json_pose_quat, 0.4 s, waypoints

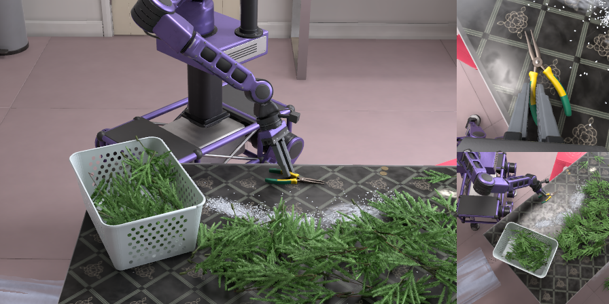R 130 516 16, -8 42 -90, 98 18 0, 10. Camera 1463 1644 1118, -60 -61 -51, -72 70 0
{"arm": {"position": [0.130, 0.516, 0.016], "rotation": [0.170, -0.624, -0.749, -0.141], "gripper": 0.010}}

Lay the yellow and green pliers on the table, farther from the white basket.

{"arm": {"rotation": [0.170, -0.624, -0.749, -0.142], "gripper": 0.026}}
